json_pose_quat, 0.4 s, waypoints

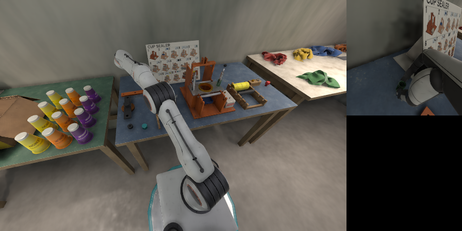R 890 165 49, 28 12 -95, 49 -87 3, 7, tips 21 45 176, 22 86 178, 9 62 98, -14 57 88, -30 56 79. Base. Head -15 50. Camera 17 137 587, 62 -17 -77, -26 -97 0
{"arm": {"position": [0.890, 0.165, 0.049], "rotation": [0.024, -0.955, -0.251, -0.153], "gripper": 0.007, "thumb": [0.021, 0.045, 0.176], "index": [0.022, 0.086, 0.178], "middle": [0.009, 0.062, 0.098], "ring": [-0.014, 0.057, 0.088], "little": [-0.030, 0.056, 0.079]}, "base": [0.000, 0.000, 0.000], "head": [-0.261, 0.874]}

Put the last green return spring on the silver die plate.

{"arm": {"position": [0.880, 0.165, 0.082], "rotation": [0.022, -0.953, -0.259, -0.153], "gripper": 0.000, "thumb": [0.022, 0.055, 0.174], "index": [0.023, 0.078, 0.176], "middle": [0.009, 0.062, 0.092], "ring": [-0.014, 0.058, 0.081], "little": [-0.030, 0.058, 0.074]}, "head": [-0.259, 0.873]}
